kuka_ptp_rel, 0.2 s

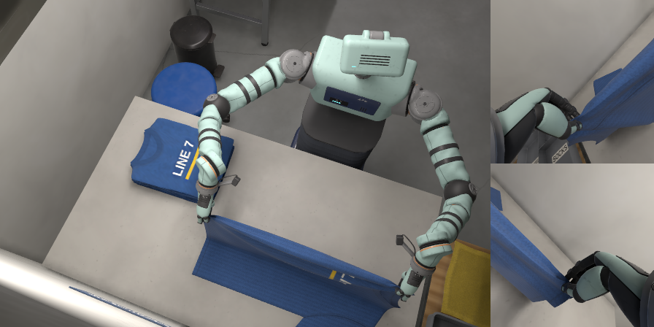R joints 82 59 -36 73 92 -100 55, 678 -310 249, 0 0 -100, 100 0 0, 2, tips 14 33 103, 19 48 105, 4 48 105. L joints 79 54 -27 72 88 -106 56, 679 304 247, -1 0 -100, -100 0 1, 2, tips 12 -33 103, 17 -47 105, 2 -48 104. Torso joints 188. Base. Camera 975 -47 1546, -36 -15 -92, -36 93 -2

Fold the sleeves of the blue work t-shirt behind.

R: PTP_REL {A1 -1.25, A2 1.26, A3 0.17, A4 2.74, A5 0.56, A6 -0.18, A7 1.43}
R: GRIP(0.0)
L: PTP_REL {A1 -1.35, A2 1.03, A3 0.20, A4 2.75, A5 0.77, A6 -0.52, A7 1.60}
L: GRIP(0.0)
